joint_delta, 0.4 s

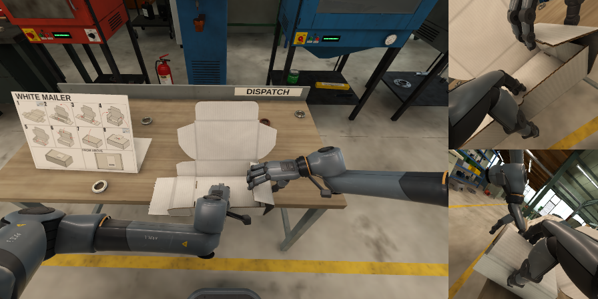R joints 53 72 -97 97 -4 41 50, 450 -122 885, 1 45 -89, 0 89 45, 69, tips 17 0 124, 27 87 125, 6 84 124, -16 87 121. L joints 35 40 -86 117 0 -77 95, 408 2 818, -2 -3 -100, -100 7 2, 78, tips 17 0 124, 28 -94 127, 6 -95 122, -17 -92 121. Torso joints 713. Base. Head 0 50. Camera 124 0 1464, 64 0 -76, 0 -100 0

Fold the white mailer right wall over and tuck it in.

R520497490507484485525483t500530498i499484499m500497499r500494500 L500497502485537517488501t500502500i501495498m500502502r500500500 B500500500
